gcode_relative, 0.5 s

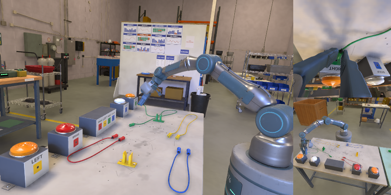R 624 -535 46, 50 7 -87, 17 97 18, 12. Base. Camera 546 781 384, 3 -98 -22, -100 -5 7

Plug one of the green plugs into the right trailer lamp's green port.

G91 G1 X15.2 Y-4.0 Z1.7 A0.0 B0.0 C0.0 S0.0
